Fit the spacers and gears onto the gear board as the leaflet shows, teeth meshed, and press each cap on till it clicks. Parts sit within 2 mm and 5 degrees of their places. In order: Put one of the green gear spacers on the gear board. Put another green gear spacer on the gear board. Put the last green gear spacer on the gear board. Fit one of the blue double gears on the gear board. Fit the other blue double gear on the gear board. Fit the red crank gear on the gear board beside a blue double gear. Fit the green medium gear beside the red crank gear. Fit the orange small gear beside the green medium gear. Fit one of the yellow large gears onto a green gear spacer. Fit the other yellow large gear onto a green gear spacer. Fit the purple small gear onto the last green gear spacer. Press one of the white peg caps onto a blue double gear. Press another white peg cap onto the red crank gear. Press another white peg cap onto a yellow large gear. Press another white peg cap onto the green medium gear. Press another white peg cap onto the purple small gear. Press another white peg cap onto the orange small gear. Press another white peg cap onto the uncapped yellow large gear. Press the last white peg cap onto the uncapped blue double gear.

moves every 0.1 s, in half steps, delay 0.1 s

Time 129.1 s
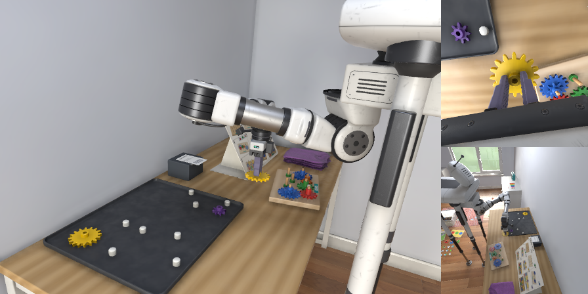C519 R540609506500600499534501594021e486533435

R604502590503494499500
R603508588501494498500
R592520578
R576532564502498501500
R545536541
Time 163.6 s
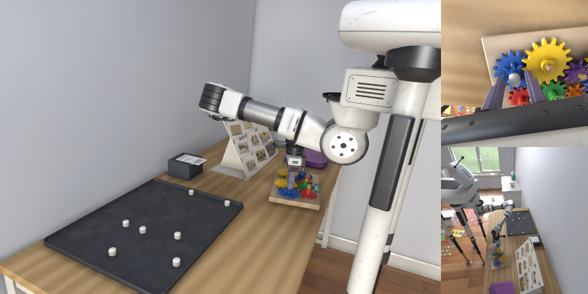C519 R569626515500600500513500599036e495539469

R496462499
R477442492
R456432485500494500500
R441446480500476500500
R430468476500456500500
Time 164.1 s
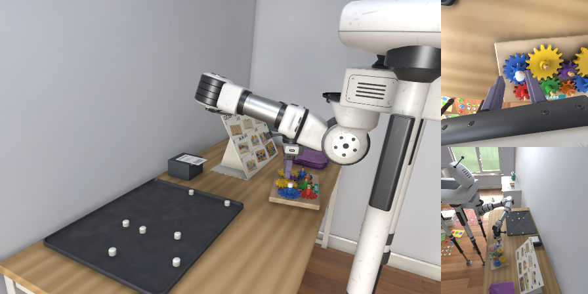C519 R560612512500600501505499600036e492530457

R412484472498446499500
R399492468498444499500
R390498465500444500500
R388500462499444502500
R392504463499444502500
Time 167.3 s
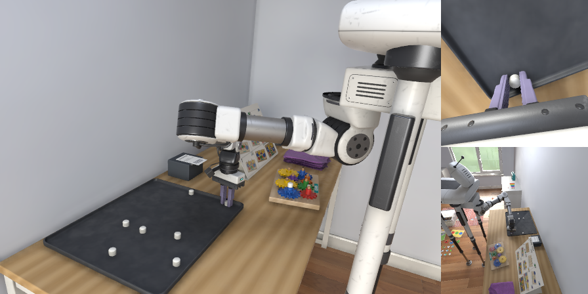C519 R508638494500600500422500563019e486542414

R500480500
R500462500
R500454500
R500458500
R500476500
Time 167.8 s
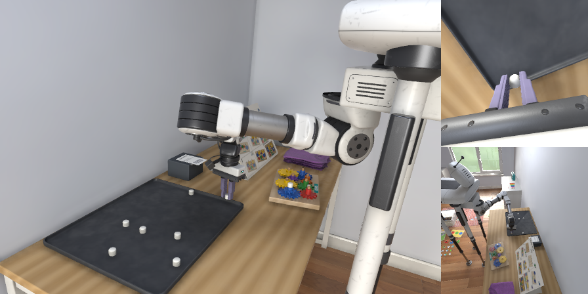C519 R508628494500600500422500563019e487537412

hold
hold
hold
R502484501
R506464502
R518442504
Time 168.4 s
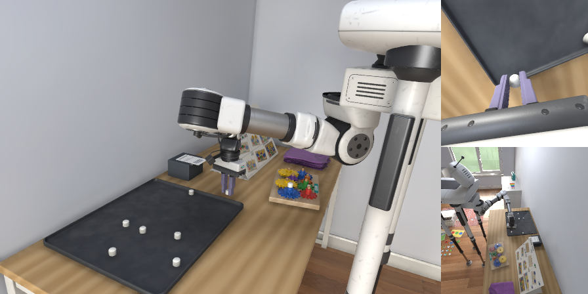C519 R509624494500600500422500563019e488534411

R537430508
R570436517
R598452523
R616474527
R619490528
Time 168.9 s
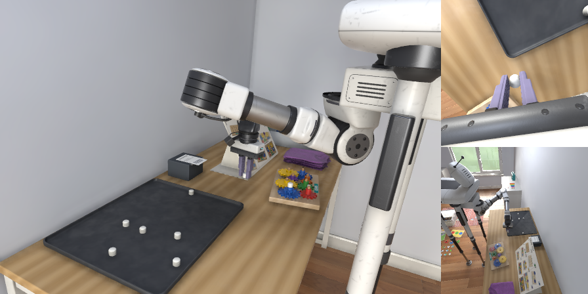C519 R529609499500600500422500563019e489525422

R621498530501498498500
R621500530
R623500529
R623502529
R621508530
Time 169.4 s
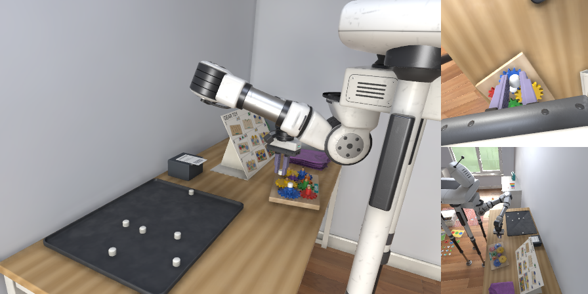C519 R563609507500600500422500562019e493524455

R615516529
R596530522
R570542517
R539542509
R515532505
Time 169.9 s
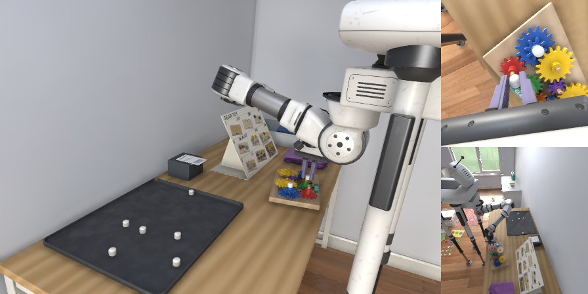C519 R585618512500600499421501562019e505529482

R504518501
hold
hold
hold
R501508498
R501516498
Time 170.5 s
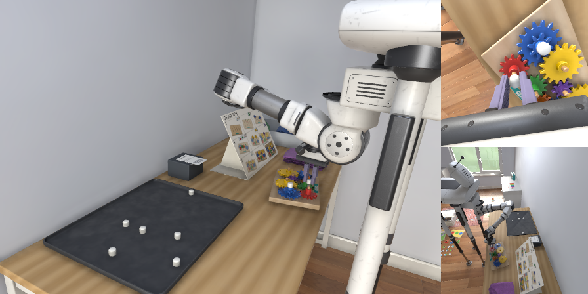C519 R586620512501600500421501562019e506531483

R501520498
R501518498
R500516500
R500516500
R500516500
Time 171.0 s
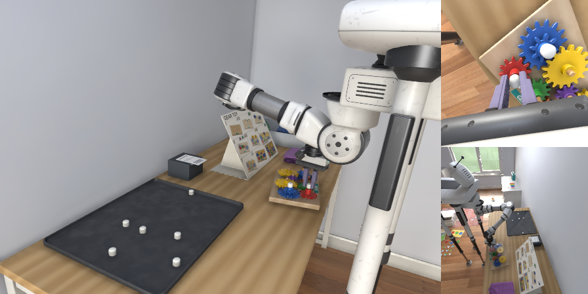C519 R586625512501600500421501562019e506533484

R500516500
R500516500500498500500
hold
hold
hold
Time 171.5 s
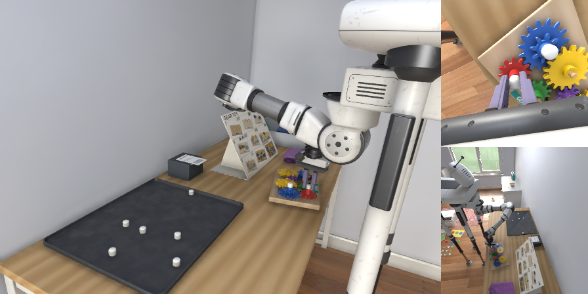C519 R586626512501600501421500561019e506534484

R500504500
R500498500
R500496500
hold
hold
R500496500500500500517
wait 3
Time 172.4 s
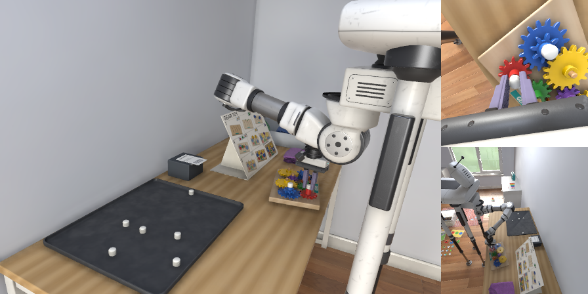C519 R586626512501600500421500561032e506533484

hold
hold
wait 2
R498482499
R494462498
R479442495
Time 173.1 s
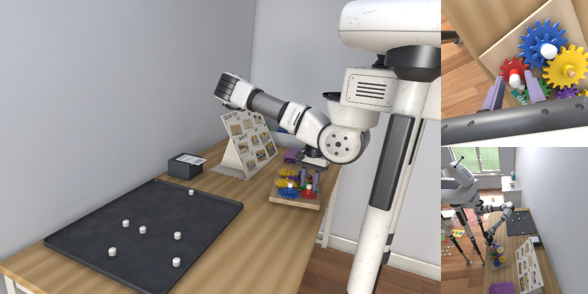C519 R586623512501600500421500561036e505531482

R453432490
R417444484
R389466477
R376486468
R376496460
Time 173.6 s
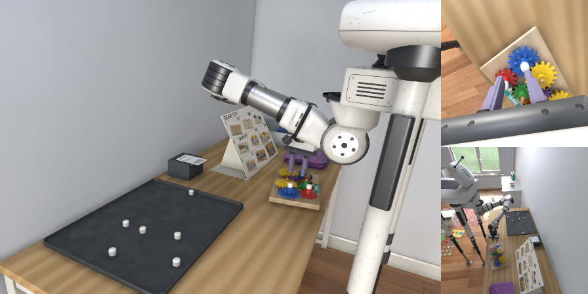C519 R566609508501600501421500561036e493523454

R379500451
R383500441
R388500432e500508350
R391500429
R392500425
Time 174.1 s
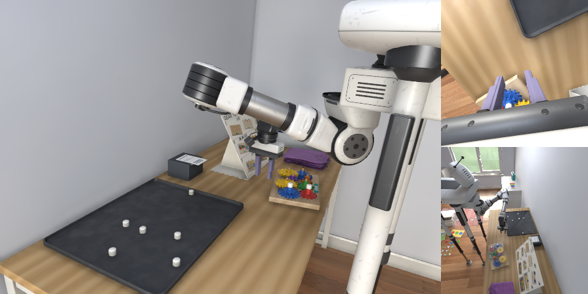C519 R533609493501600501421500561036e490525413

R395500422
R399500419
R399500417
R400500415
R402502416
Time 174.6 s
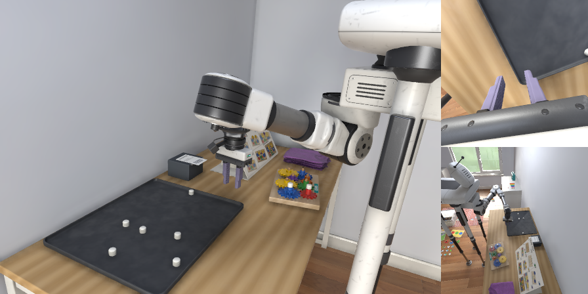C519 R505609471501600501421500561036e503526380

R400502415497500501500
R402506416
R407522420
R414542429
R437564449
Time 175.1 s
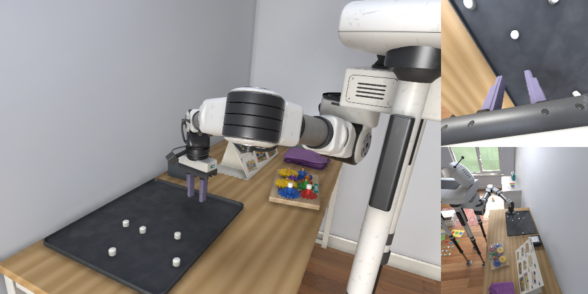C519 R479612448500600500421500561036e513531367

R462574470
R483564488
R495544496
R498520499
hold
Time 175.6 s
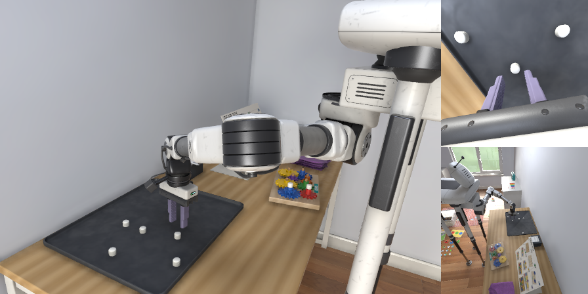C519 R471628442500600500421500561036e511539366

hold
R502500501
hold
hold
R498514499
R498528499
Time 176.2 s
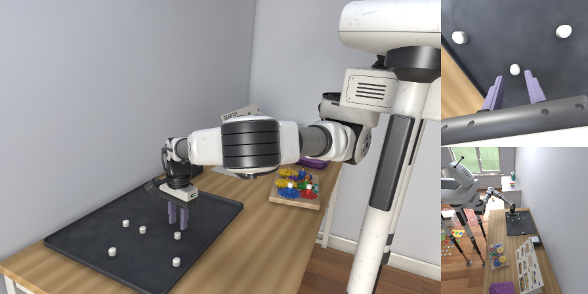C519 R471629442500600500421500561036e511539366

R498534499
R498532499
R500530500
R500524500
R500514500
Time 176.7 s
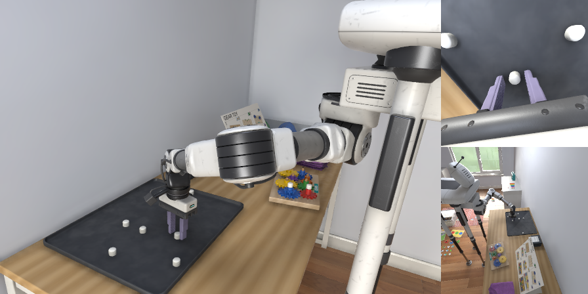C519 R471637442500600500421500561036e509544367

hold
hold
R500500500500500500464
hold
hold
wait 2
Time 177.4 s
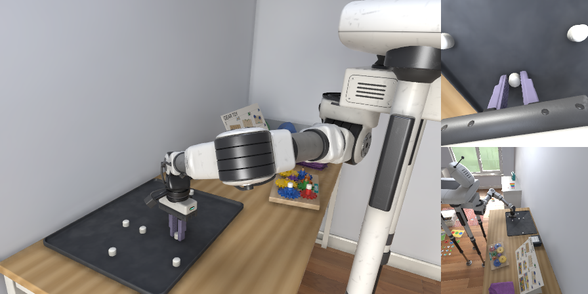C519 R471638442500600500421500561020e509544367

hold
R500496500
R500478500
R500460500
R500454500
R500460500
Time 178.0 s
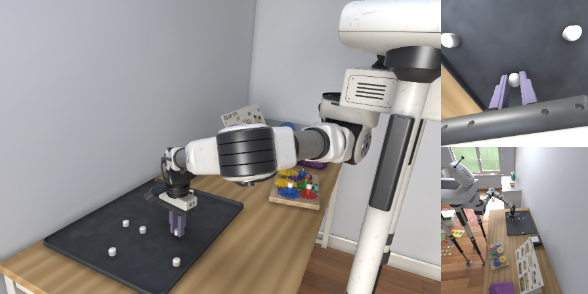C519 R471632442500600500421500561019e510540367

R500476500
hold
hold
hold
R502482501
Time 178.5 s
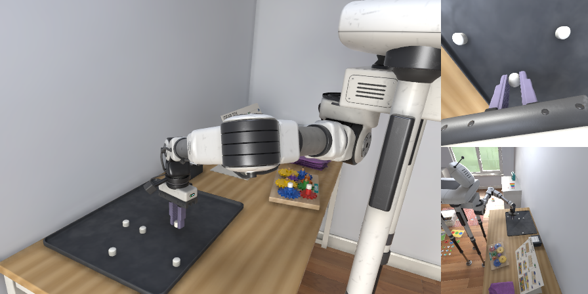C519 R471628442500600500421500561019e511538367

R505460504
R518438515
R536424531
R563434557
R584456577
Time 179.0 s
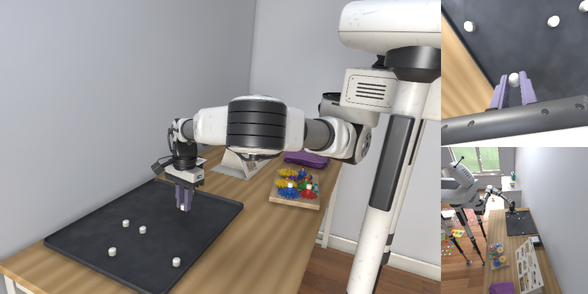C519 R479612449500600500421500561019e512529368

R596480585
R599494589
R601500589
R601500589
R601500589
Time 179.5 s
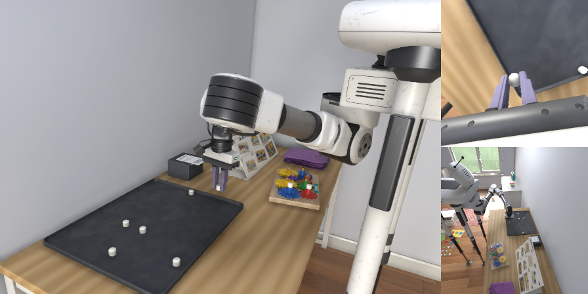C519 R505609473500600500421500561019e500524386

R599500589
R598500590
R598500590
R599500589
R599500589
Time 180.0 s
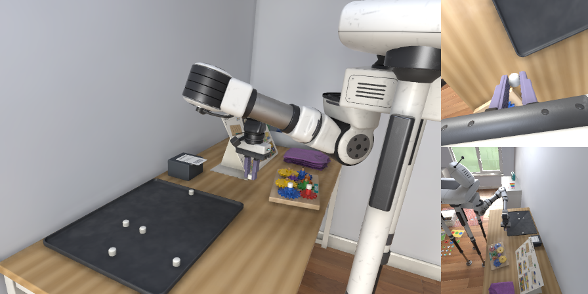C519 R533609497500600499421501561019e490523423

R601500589
R600502591
R598506590
R595512587
R582528574
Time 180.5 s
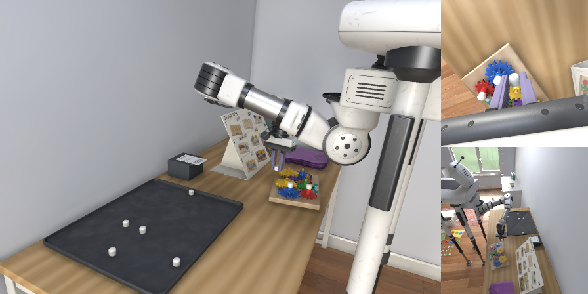C519 R560611521500600499421501561019e496526463

R563542557
R535546533
R514538513
R502520505
hold
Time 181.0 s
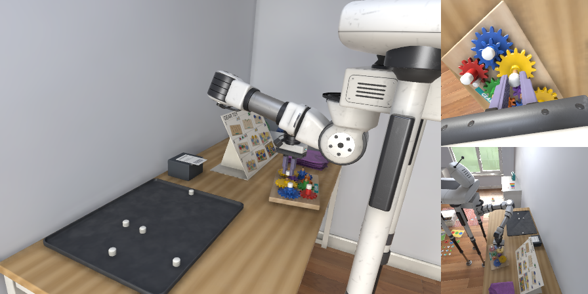C519 R569620529501600499421501561019e501532477

hold
hold
R498508499
R498516499
R500520500
R500518500
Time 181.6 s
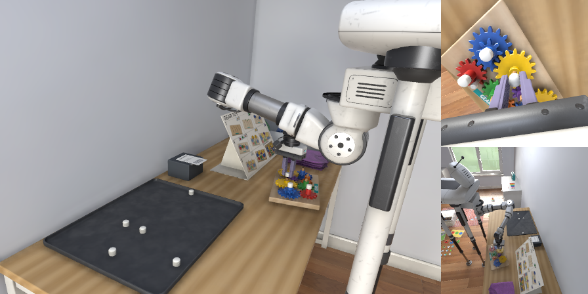C519 R569623530501600500421501561019e501534478

R500516500502500501500
R500516500
R501516498
R500516500
hold
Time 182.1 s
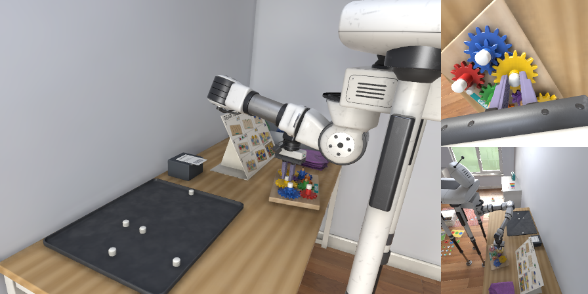C519 R569626529500600501421500561019e501535478

hold
hold
R500504500
R500498500
R500496500
hold
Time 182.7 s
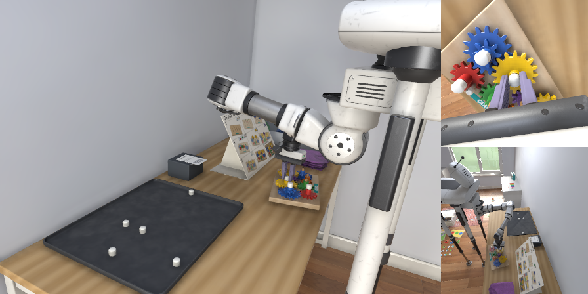C519 R569626530500600500421500561019e501535478

hold
R500496500500500500517
hold
hold
hold
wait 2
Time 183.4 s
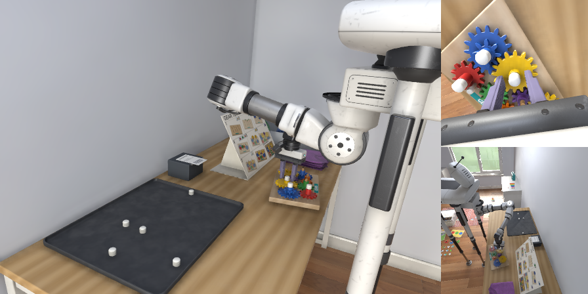C519 R569625530500600500421500561036e501535478

hold
hold
R500482500
R497462497
R479442487
R458434473
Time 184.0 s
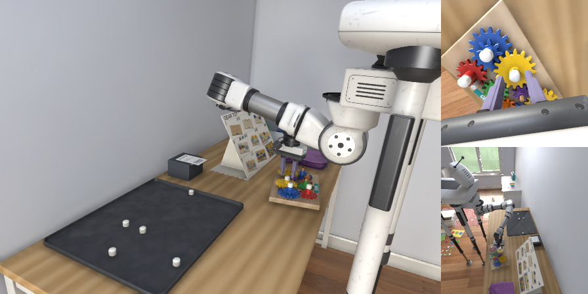C519 R567618528500600500421500561036e500530474

R429444453
R407466437
R395484429
R392494427
R392500427
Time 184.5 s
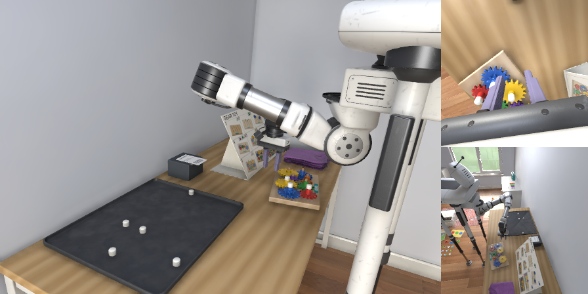C519 R543609512501600501421500561036e490524442

R392502427
R392502427
R391500429
R391500429
R392500427
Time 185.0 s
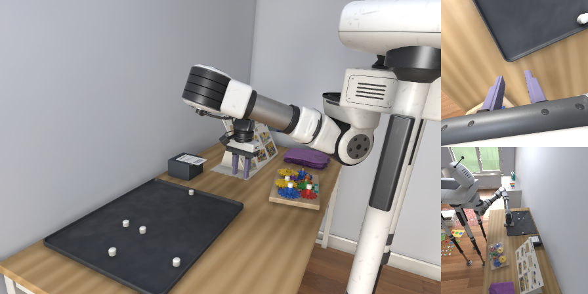C519 R513609493501600501421500561036e491524408

R392500427
R393500430
R393500430
R391500429
R391500429497500501500
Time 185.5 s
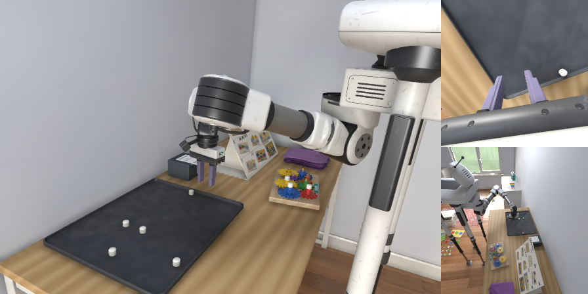C519 R483609473501600501421500561036e499527386

R391500429
R391502429
R391506429
R399524432
R408544441
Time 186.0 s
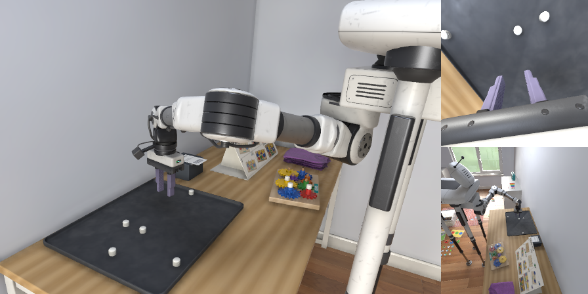C519 R454611454500600500421500561036e502532379

R432564458
R458572475
R480562489
R494542498
R499522502
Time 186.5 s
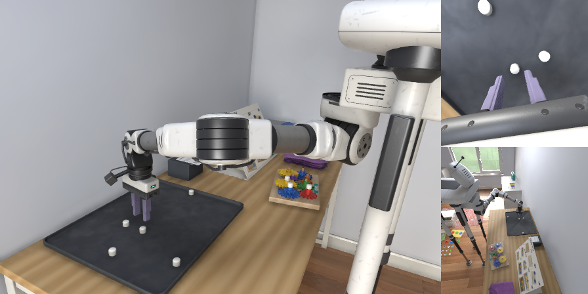C519 R443627447500600500421500561036e499542380

hold
hold
hold
hold
R500512500
R500526500
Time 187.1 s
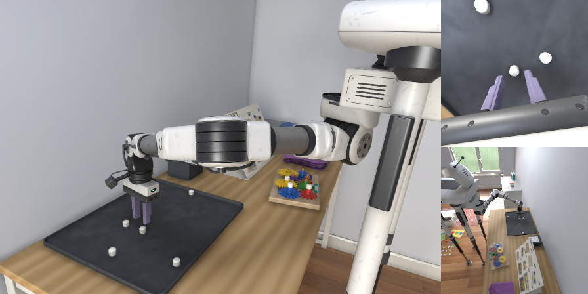C519 R443629447500600500421500561036e499543380

R500534500
R502534501
R503528499
R500522500
R500514500
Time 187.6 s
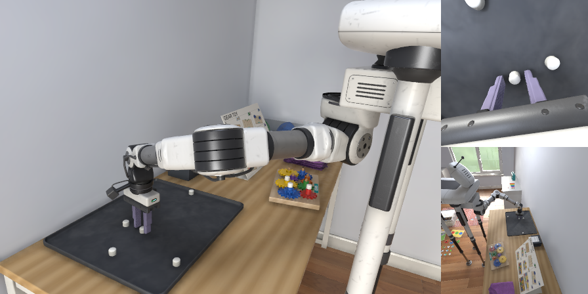C519 R444637447500600500421500561036e498547381

hold
hold
R500498500500500500464
hold
R500500500
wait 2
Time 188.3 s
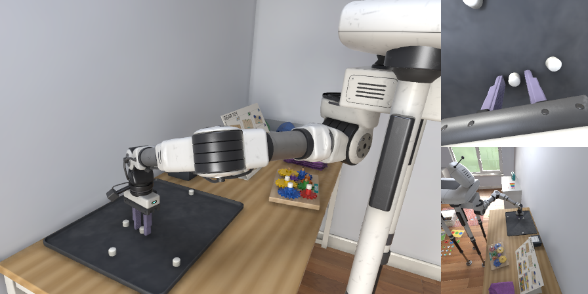C519 R444638447500600500421500561031e498548381

hold
hold
hold
R500496500
R500480500
R500460500
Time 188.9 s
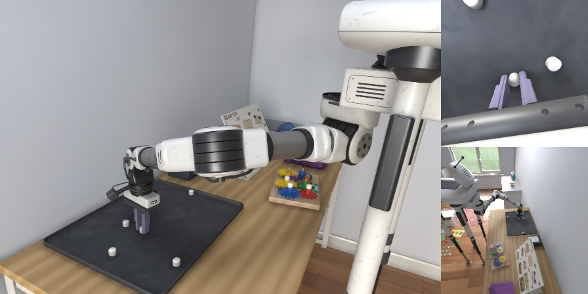C519 R444636447500600500421500561019e498547381

R500454500
R500458500
R500476500
hold
hold
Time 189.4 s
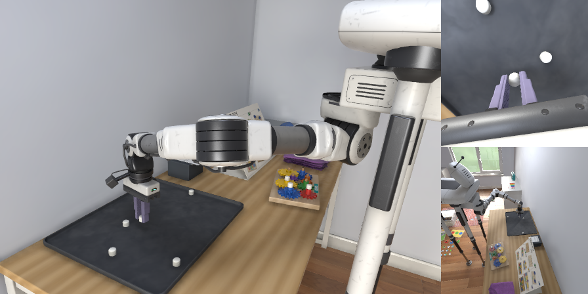C519 R444628447500600500421500561019e499542380

R502482501
R505458504
R523434512
R546424526
R578436543
